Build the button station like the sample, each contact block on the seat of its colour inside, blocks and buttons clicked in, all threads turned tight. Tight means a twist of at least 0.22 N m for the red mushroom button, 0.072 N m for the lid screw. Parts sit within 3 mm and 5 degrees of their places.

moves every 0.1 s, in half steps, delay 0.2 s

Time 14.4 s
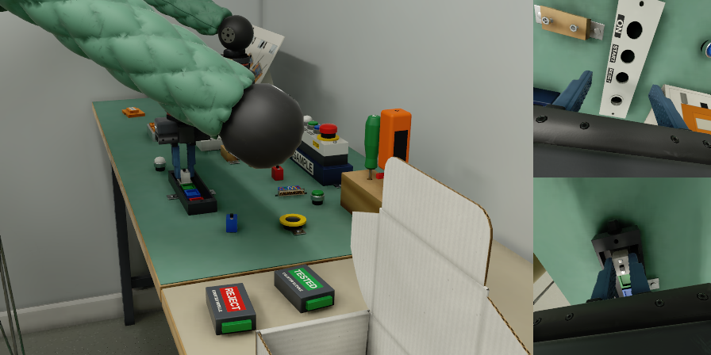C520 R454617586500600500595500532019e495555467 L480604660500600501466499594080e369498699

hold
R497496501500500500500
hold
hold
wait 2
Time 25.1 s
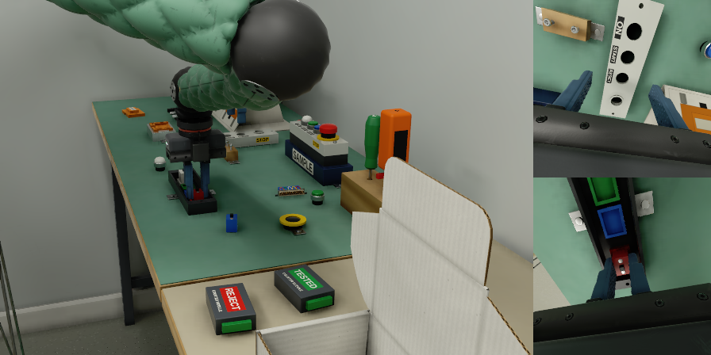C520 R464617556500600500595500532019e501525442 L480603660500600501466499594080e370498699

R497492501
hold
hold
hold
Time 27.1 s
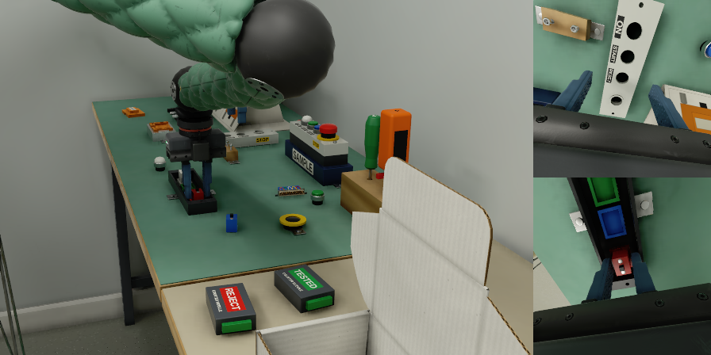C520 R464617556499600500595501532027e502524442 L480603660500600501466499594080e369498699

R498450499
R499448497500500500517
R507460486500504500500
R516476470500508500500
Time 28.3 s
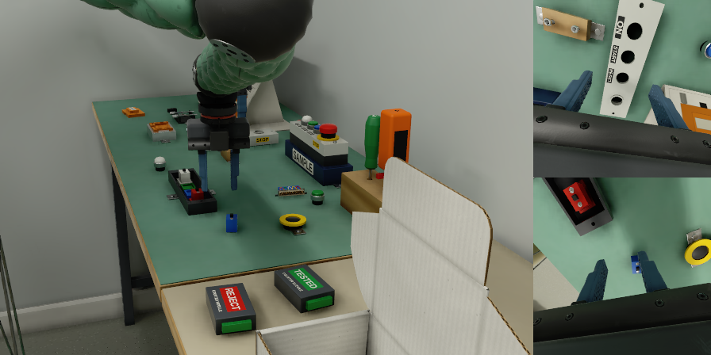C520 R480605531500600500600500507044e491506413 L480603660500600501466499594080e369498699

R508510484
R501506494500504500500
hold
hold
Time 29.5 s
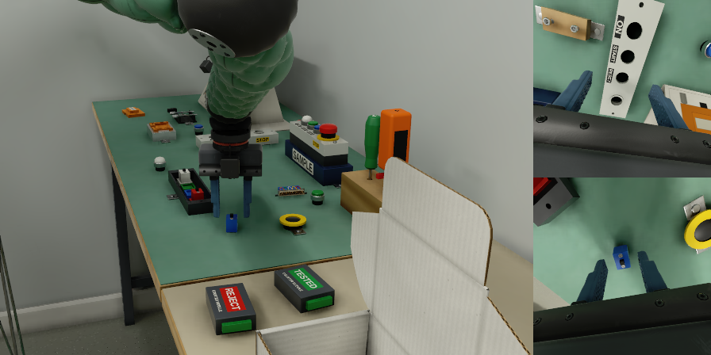C520 R483616527500600500600500500044e490508412 L480603660500600501466499594080e369498699

hold
hold
R497498501
hold
hold
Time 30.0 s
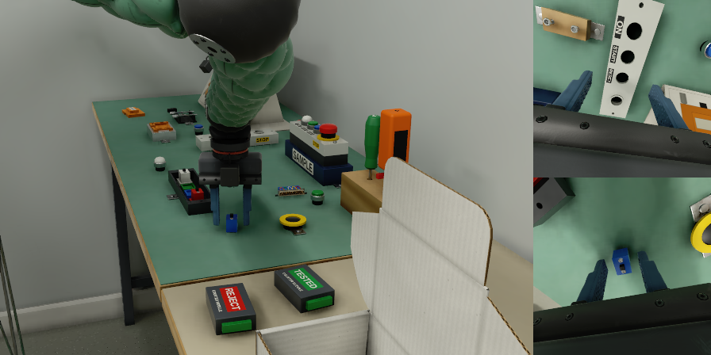C520 R483618527500600500600500500044e490509413 L480603660500600501466499594080e369498699

R498496499498498499460
R498496499498498499460
R497496501500500500460
hold
hold
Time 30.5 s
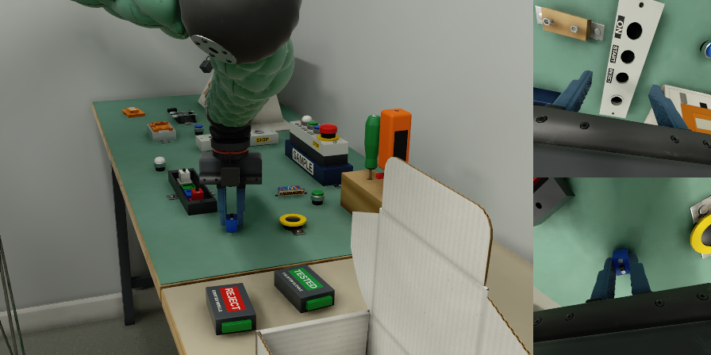C520 R483618527500600499600500501019e490509413 L480603660500600501466499594080e369498699

hold
R495486502
R493466505
R486454518501498498500
R475452539500492500500
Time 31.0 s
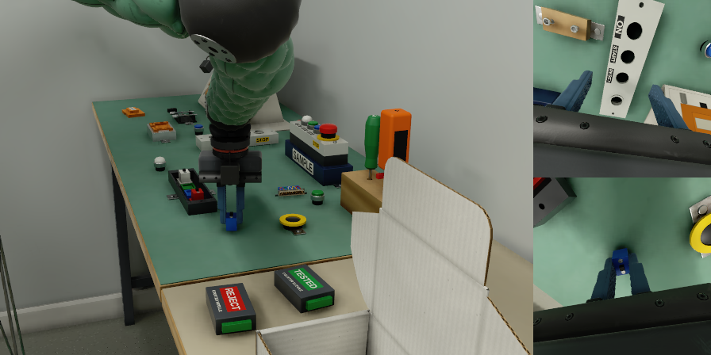C520 R483614527500600500600500501019e490508412 L480603660500600501466499594080e369498699

R463458564500488500500e534520560
R454466582500484500500
R449474591500482500500
R444476597500478500500
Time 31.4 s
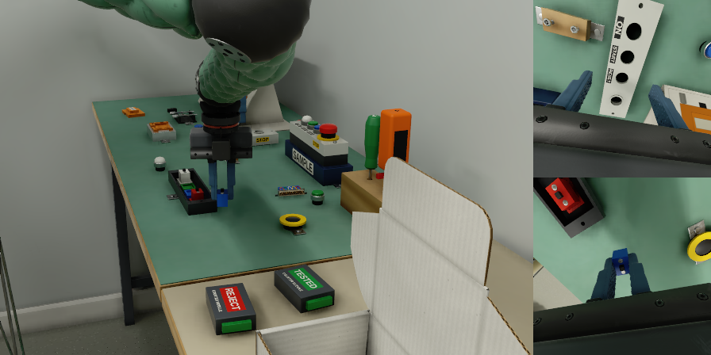C520 R477608538500600500600500508019e495511421 L480603660500600501466499594080e369498699

R444476595500480500500
R444478591500480500500
R451490578500484500500e529532600
R460508565500486500500
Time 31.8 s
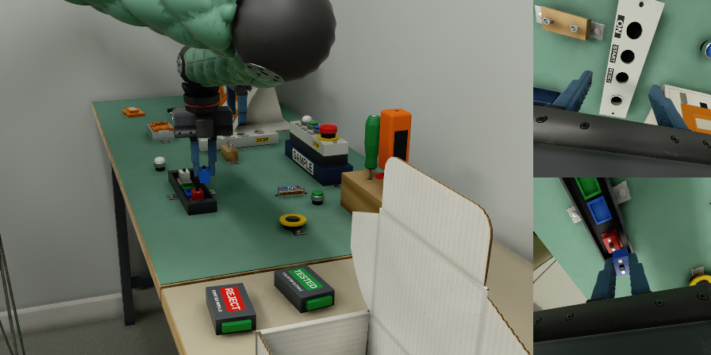C520 R466603558500600500597500523019e503520441 L480603660500600501466499594080e369498699

R474522543500488500500
R485532520500490500500
R495528506
hold
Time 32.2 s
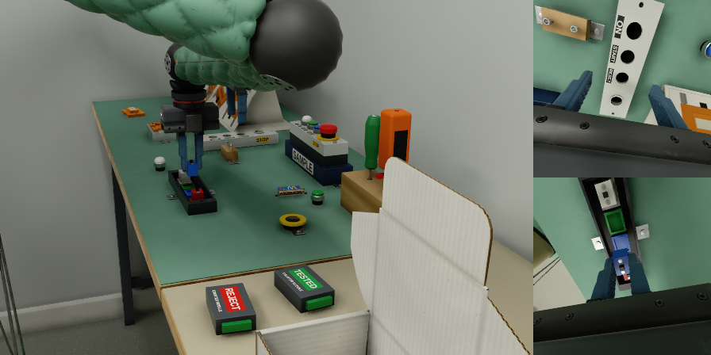C520 R460607568500600499595501531019e505525454 L480603660500600501466499594080e369498699

hold
hold
hold
L497498501
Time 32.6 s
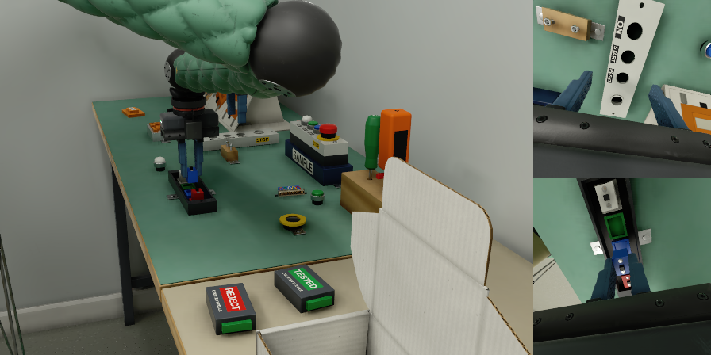C520 R460609568500600500595500532019e505526454 L480603660500600501466499594080e369498699

R497498501
hold
hold
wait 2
R496498498
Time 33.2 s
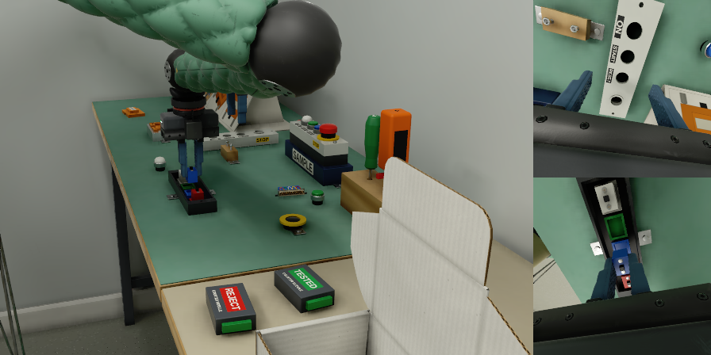C520 R460610568500600499595500532019e505526454 L480603660500600501466499594080e369498699

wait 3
R497510501501498498500
R497524501
R498526499
R498520499502500501500
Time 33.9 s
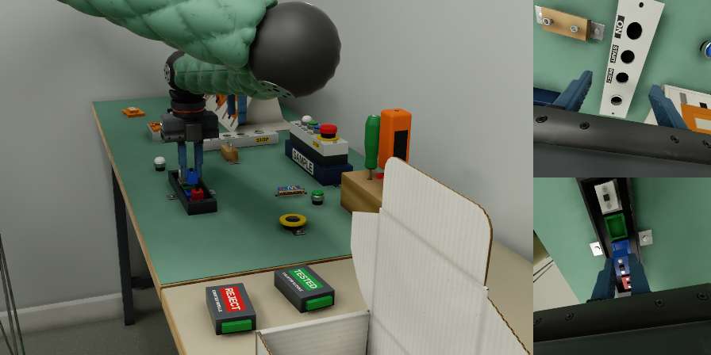C520 R460612568500600500595500533019e505528454 L480603660500600501466499594080e369498699

R500512500
R500506500
R499502502
R496500503
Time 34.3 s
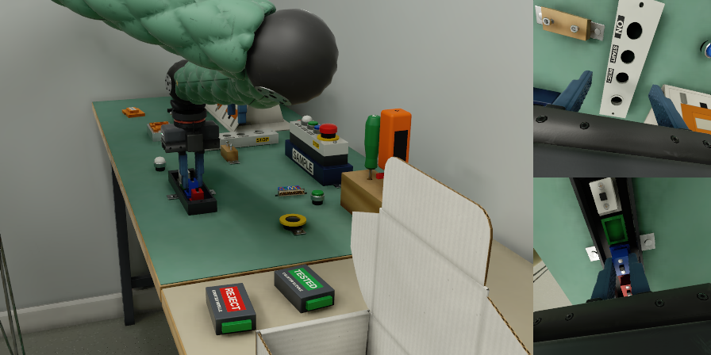C520 R461616568500600501594500533019e504529454 L480603660500600501466499594080e369498699

R494502504
R493502501
hold
R497502496
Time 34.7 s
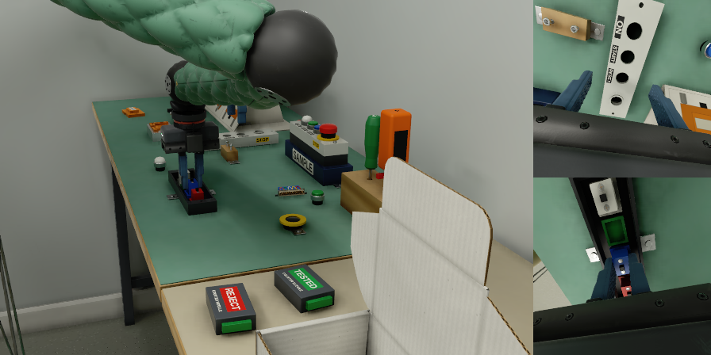C520 R460616568500600500595500533019e504529454 L480603660500600501466499594080e369498699

R496502498
R498504499
R497512501
R497518501
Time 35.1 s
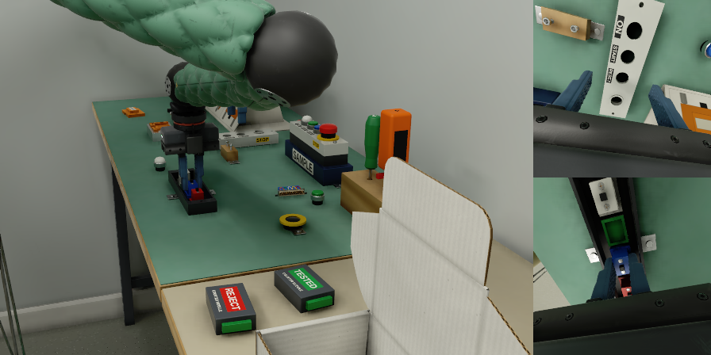C520 R460617568500600501594500533019e504529454 L480603660500600501466499594080e369498699

R497524501
R498530499
R498532499
R498528499
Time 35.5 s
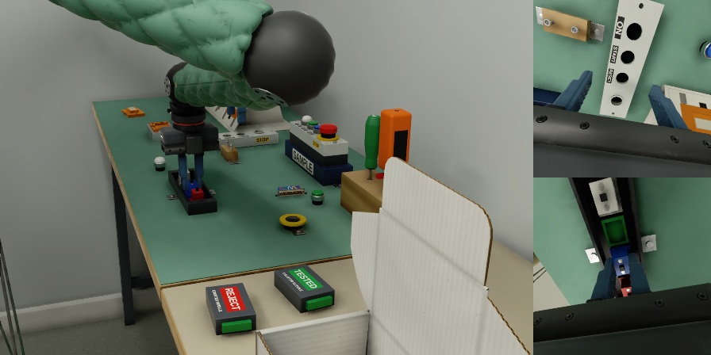C520 R460617568500600500594500533019e504530454 L480603660500600501466499594080e370498699

R498516499
R498504499
R498498499
R498494499e503494511
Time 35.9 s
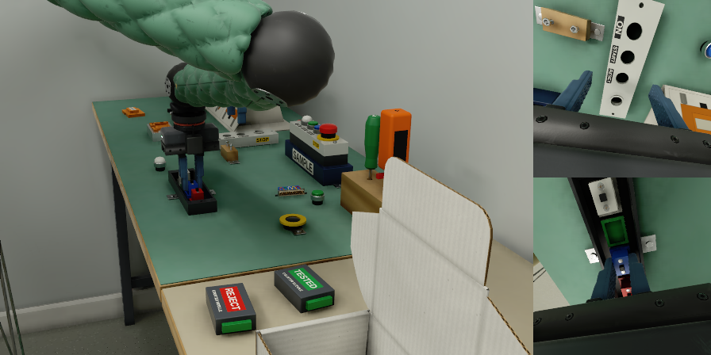C520 R460617568500600500594500533019e504530454 L480604660500600501466499594080e370498699

R497492501
hold
hold
hold
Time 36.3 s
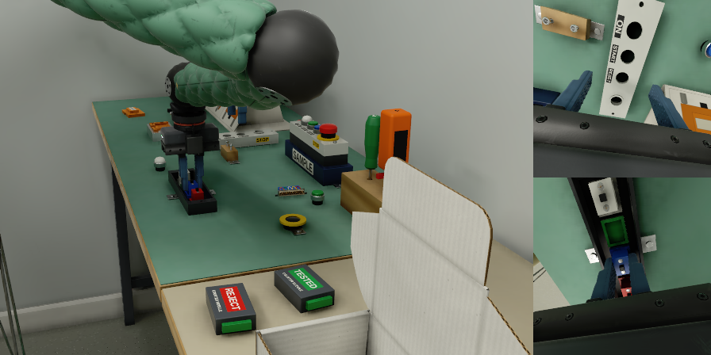C520 R460617568500600500594500533019e504529455 L480603660500600501466499594080e369498699

R497496501500500500500
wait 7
R497496501500500500510
R497496501500500500508
hold
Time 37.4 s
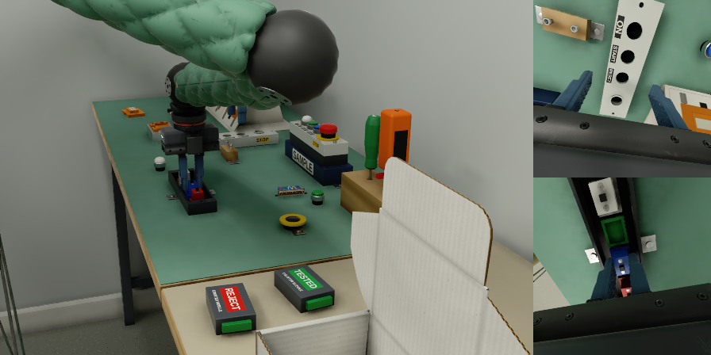C520 R460617568500600500594500533019e504529455 L480603660500600501466499594080e369498699

hold
hold
R496484498
R496460498
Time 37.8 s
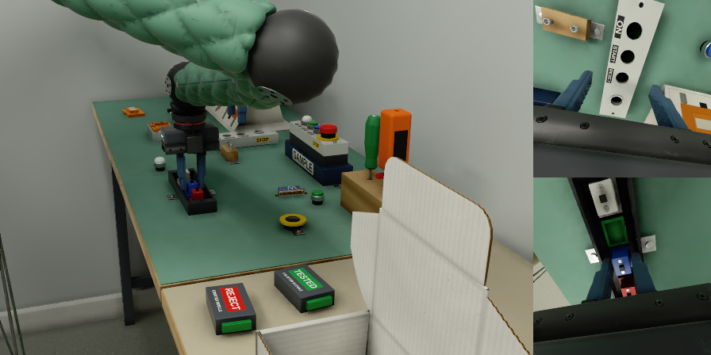C520 R460617568500600500594500533027e504529455 L480603660500600501466499594080e369498699

R500448500
R506448501500500500517
R523464503500502500500
R544480507500504500500
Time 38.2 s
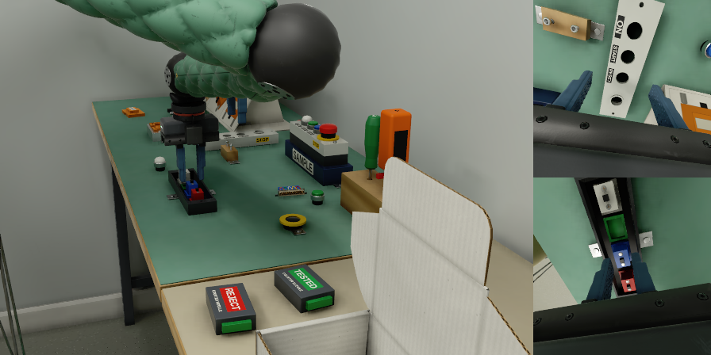C520 R461609568500600500594500533027e505526453 L480603660500600501466499594080e369498699

R570492513500506500500
R588496516500508500500
R602496516500508500500e505484503
R606496516501508498500e507482508
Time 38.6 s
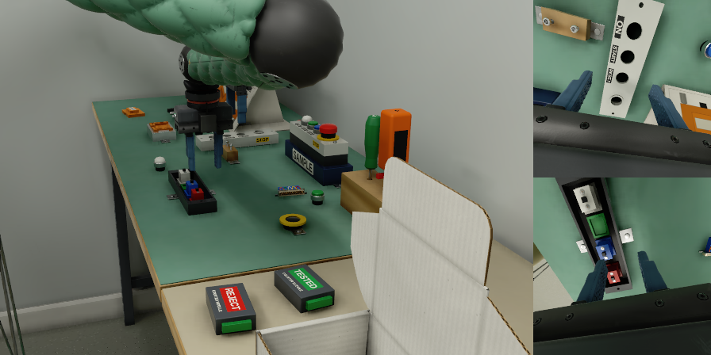C520 R472606570500600500595500530044e506522451 L480603660500600501466499594080e369498699

R605494518501510498500e508486515
R605494518500510500500
R608494517500508500500
R610496518499508497500
